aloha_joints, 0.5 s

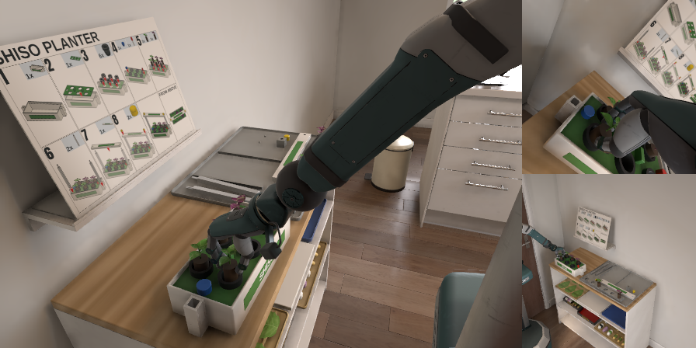R joints -90 24 118 -4 0, 42 551 971, 0 9 -100, -1 100 9, 21, tips 15 27 124, 21 65 125, 4 63 125. Torso joints 649. Base. Camera -347 277 1438, 77 40 -51, 44 -90 -4
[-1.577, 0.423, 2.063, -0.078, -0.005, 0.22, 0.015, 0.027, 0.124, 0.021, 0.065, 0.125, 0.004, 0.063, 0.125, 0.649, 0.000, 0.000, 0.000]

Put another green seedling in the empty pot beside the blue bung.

[-1.574, 0.447, 2.067, -0.108, -0.006, 0.06, 0.015, 0.032, 0.123, 0.020, 0.061, 0.124, 0.004, 0.062, 0.124, 0.649, 0.000, 0.000, 0.000]
